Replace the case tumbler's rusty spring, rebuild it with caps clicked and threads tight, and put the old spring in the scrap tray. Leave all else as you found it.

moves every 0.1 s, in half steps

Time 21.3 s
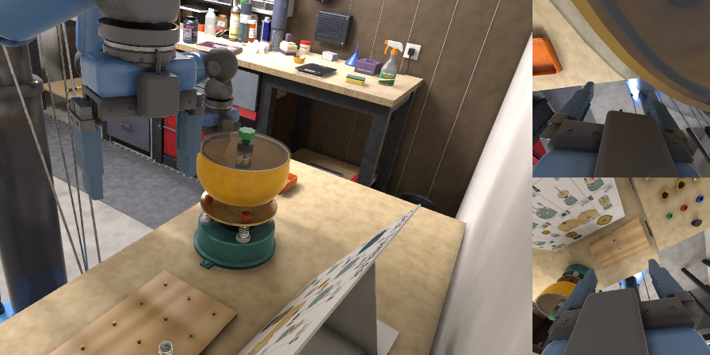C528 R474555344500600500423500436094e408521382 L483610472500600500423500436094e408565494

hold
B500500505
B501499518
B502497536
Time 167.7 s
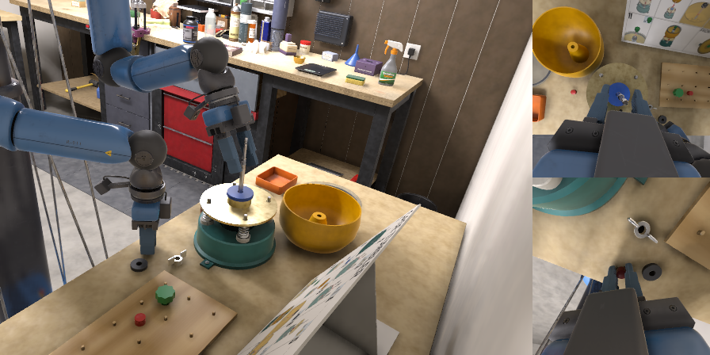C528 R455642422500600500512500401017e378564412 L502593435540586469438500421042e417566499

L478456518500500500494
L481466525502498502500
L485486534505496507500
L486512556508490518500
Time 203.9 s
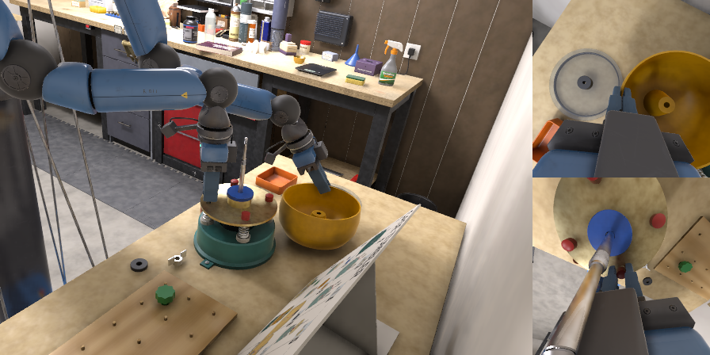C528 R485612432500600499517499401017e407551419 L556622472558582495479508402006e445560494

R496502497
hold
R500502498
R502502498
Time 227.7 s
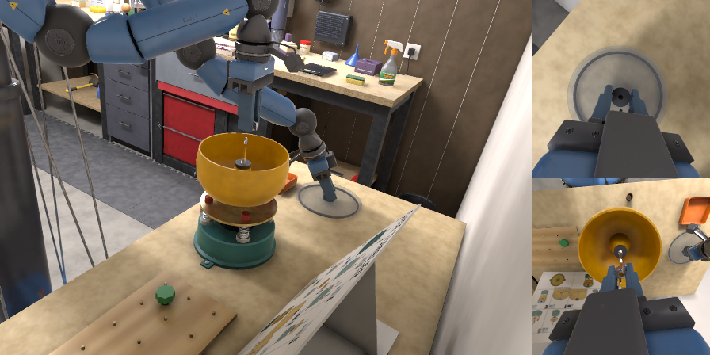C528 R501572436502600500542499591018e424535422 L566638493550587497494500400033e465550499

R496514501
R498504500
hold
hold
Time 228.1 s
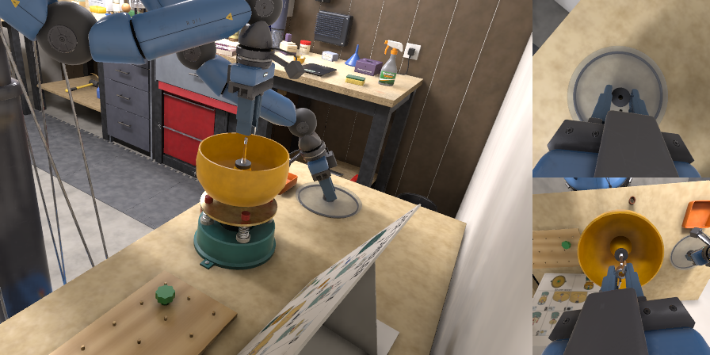C528 R501574436500600500542500591018e425535422 L566638493550587497494500400033e466550499

R500516500
R500534500
R500548500
R500554500
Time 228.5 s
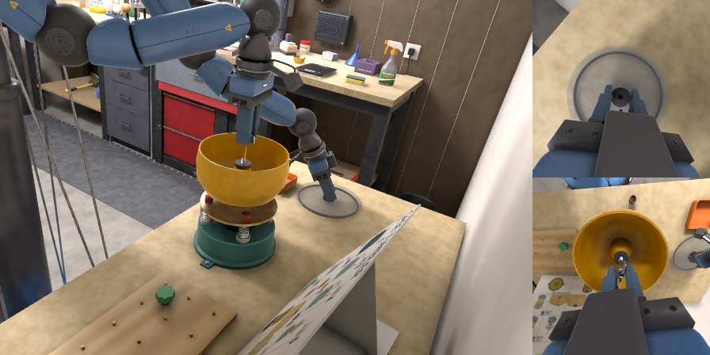C528 R501581436500600500542500591018e424536422 L566638493550587497494500400033e465550499

R498544500
R496530501
R496514499
R500504498
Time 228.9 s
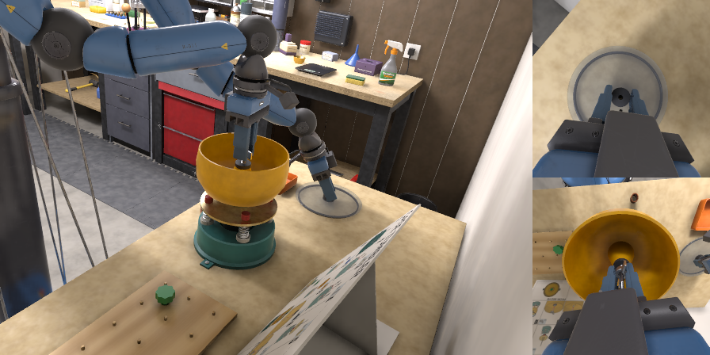C528 R501588436500600500542500591018e422537422 L566638493550587497494500400033e466550499

R503500496
R503500496
R504500499
R504500499500500500500
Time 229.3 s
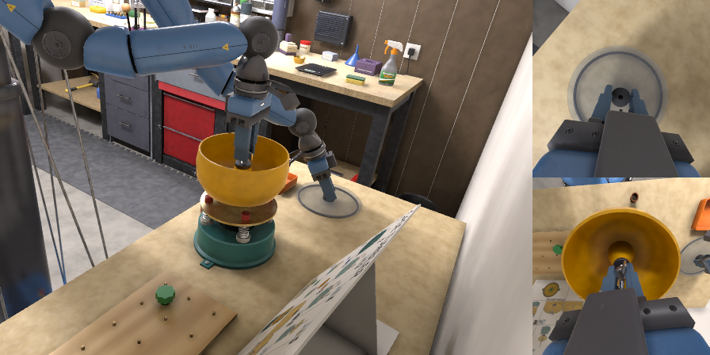C528 R501588436500600500542500591018e423537421 L566638493550587497494500400033e466550499

R504500501
R504500503
R501500504
R499498504
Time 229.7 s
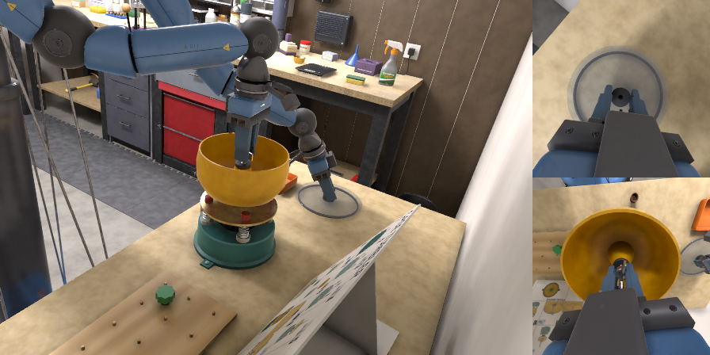C528 R501588436499600500542500591018e423537422 L566638493550587497494500400033e466550499

R500500502
R500502500
hold
hold
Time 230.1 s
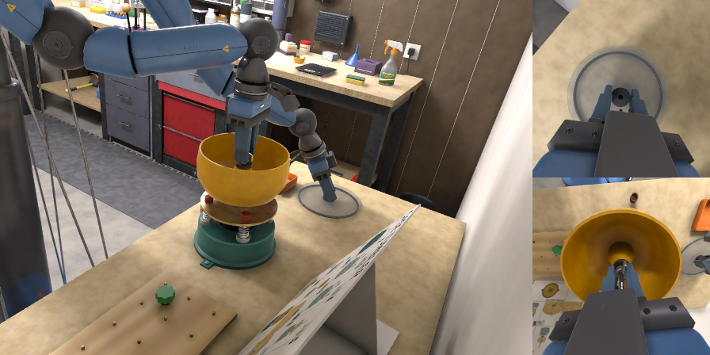C528 R501589436500600500542500591018e423537422 L566638493550587497494500400033e466550499

R500498500
hold
R500498500500508500500
R500500500500546500500
R500502500500588500500
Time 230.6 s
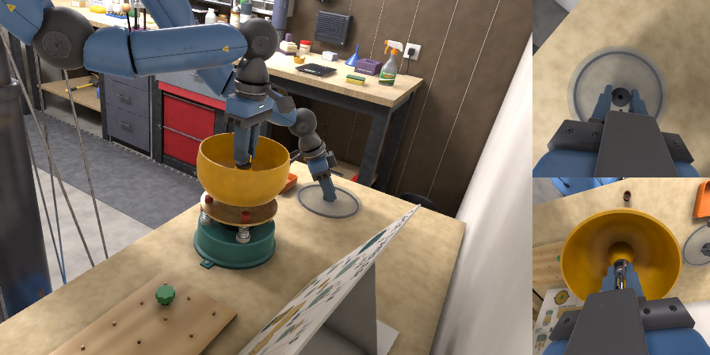C528 R501589436500600500563500578018e423537421 L566638493550587497494500400033e466550499

R500502500500606500500
R500502500500608500500
R500502500500610500500
R500502500500610500500
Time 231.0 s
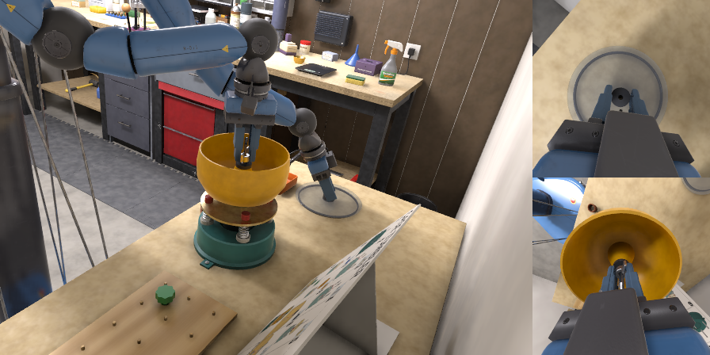C528 R501589436500600500600500506018e423537421 L566638493550587497494500400033e466550499

R500502500500610500500
R498502500500610500500
R498502500500610500500
R498502500500608500500
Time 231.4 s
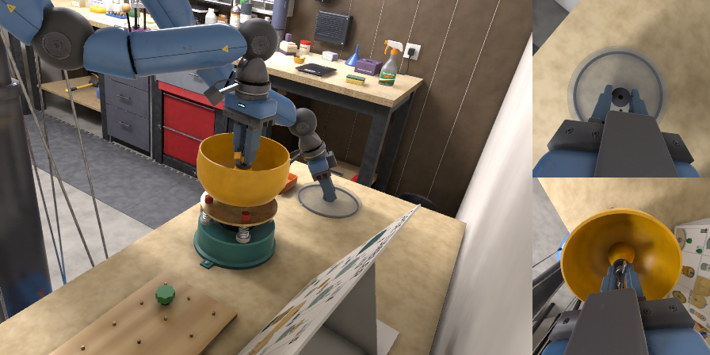C528 R501589436500600500571500429018e423537422 L566638493550587497494500400033e466550499

R498502500500608500500
R498502500500610500500
R498502500500610500500
R498502500500610500500
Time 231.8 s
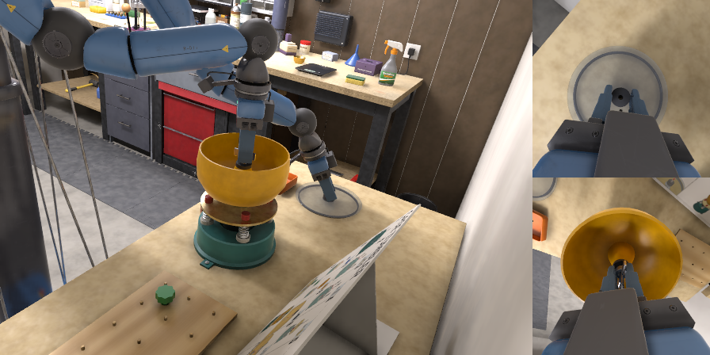C528 R501589436500600500506500400018e423537422 L566638493550587497494500400033e466550499

R498502500500610500500
R498502500500610500500
R498502502500610500500
R498502502500610500500
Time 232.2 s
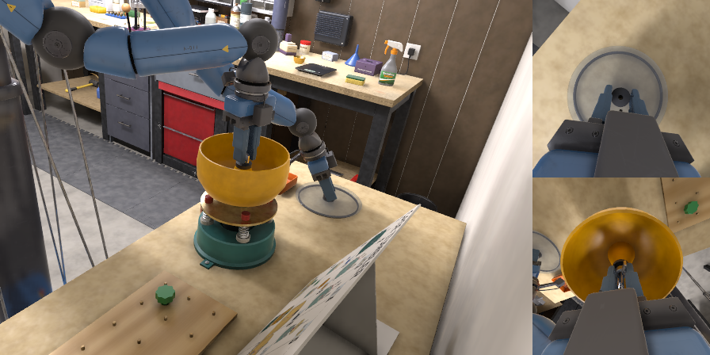C528 R501589436500600500429500430018e423537422 L566638493550587497494500400033e466550499

R498502502502610500500
R498502502502610500500
R498502502500608500500
R500502502500608500500
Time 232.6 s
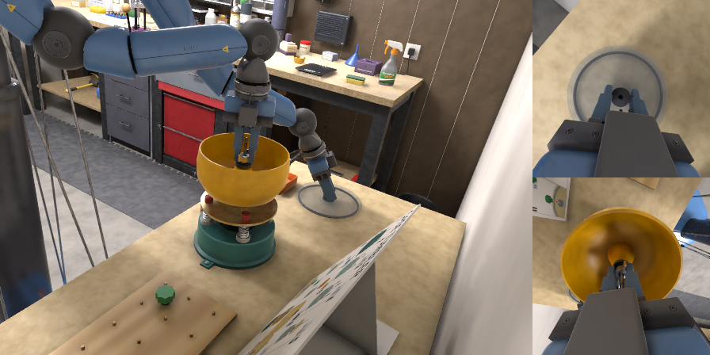C528 R501589436500600500401500516018e423537422 L566638493550587497494500400033e466550499

R500502502500610500500
R500502502500610500500
R500502502500610500500
R500502502500602500540
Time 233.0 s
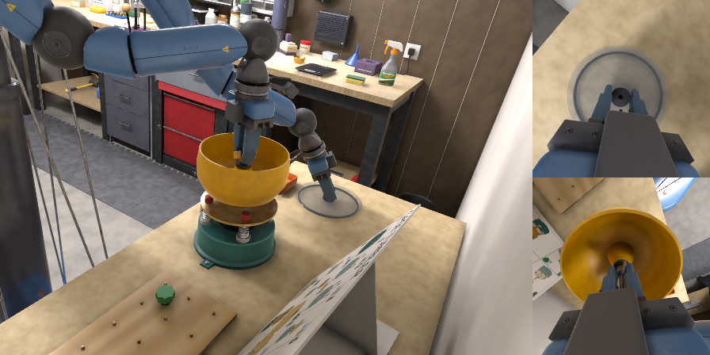C528 R501589436500600500445500584018e423537422 L566638493550587497494500400033e466550499

R500502502500562500500
R500502500500522500500
hold
hold
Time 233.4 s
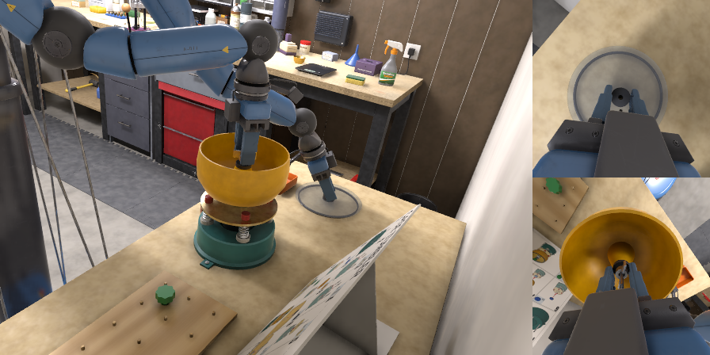C528 R501590436500600500462500592035e423537422 L566638493550587497494500400033e466550499

hold
hold
hold
R500498500500492500500
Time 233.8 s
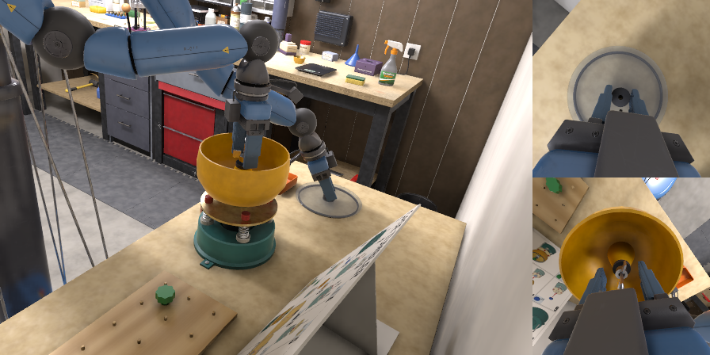C528 R501590436500600500461500592058e423537422 L566638493550587497494500400033e466550499

R500498502500454500500
R500500502500412500500
R500500500500394500500
R498500498500392500500
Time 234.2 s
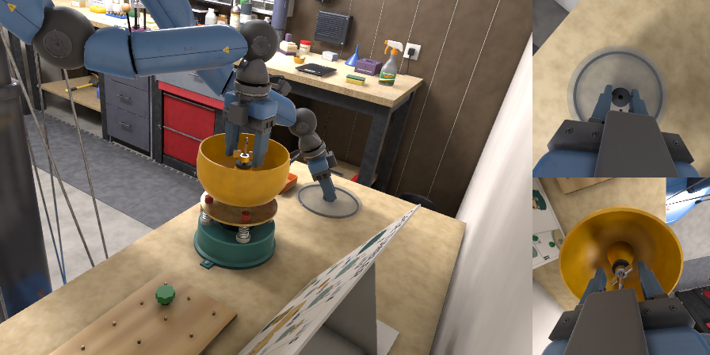C528 R501590436500600500413500549058e423537422 L566638493550587497494500400033e466550499

R498498500502392500500
R500498500502392500500
R500500500500390500500
R500500500500390500500
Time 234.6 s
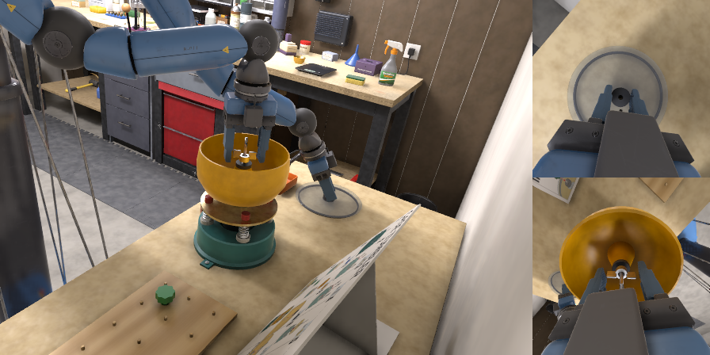C528 R501590436500600500402500479058e423537421 L566638493550587497494500400033e466550499

R500500500500392500500
R500498500500392500500
R498500500500390500500
R500500500500390500500
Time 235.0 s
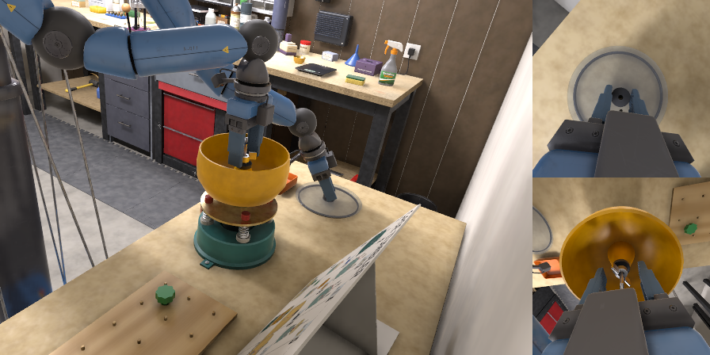C528 R501590436500600500460500408058e423537422 L566638493550587497494500400033e466550499

R500500500500392500500
R500498500500392500500
R500500500500392500500
R500500500500390500500
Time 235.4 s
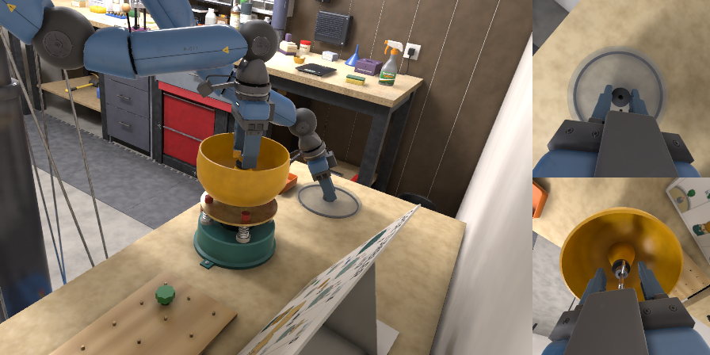C528 R501590436500600500541500409058e423537422 L566638493550587497494500400033e466550499

R498498500500390500500
R498498500500392500500
R500500500500392500500
R500500500500390500500
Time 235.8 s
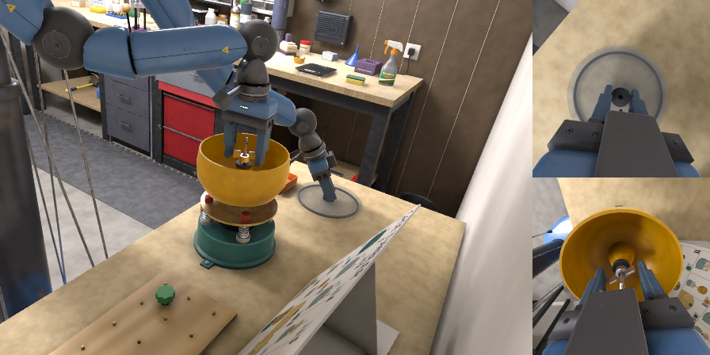C528 R501590436500600500595500469058e423537421 L566638493550587497494500400033e466550499

R500500500500390500500
R500500500500392500500
R500498502500392500500
R500498502500390500500
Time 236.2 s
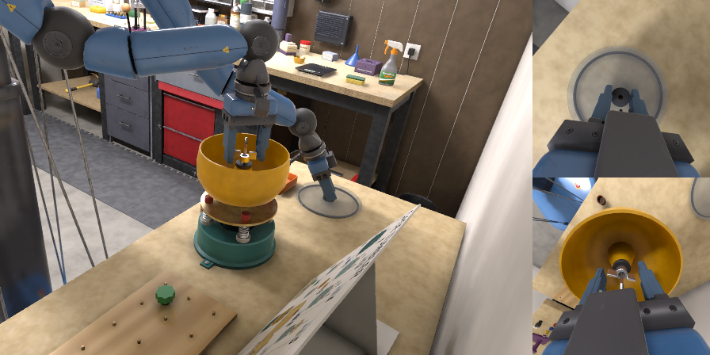C528 R501590436500600500587500550058e423537422 L566638493550587497494500400033e466550499

R500500500500390500500
R498500500500392500500
R498500500500392500500
R500500500500398500460
